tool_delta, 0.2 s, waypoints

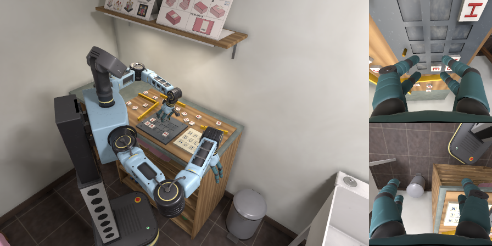R 144 804 629, 0 100 0, -83 0 55, 112, tips 19 -66 131, 19 66 131, -19 66 131, -19 -66 131. L -92 874 1112, -31 93 21, -63 -3 -78, 40, tips 19 28 131, 19 -28 131, -19 -27 131, -19 28 131. Base. Camera 967, 3 64 77, 100 -5 0

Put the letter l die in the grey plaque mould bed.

R500500500t500500500i500500500m500500500r500500500 L544438483502504500501t500500500i500500500r500500500 B500500500
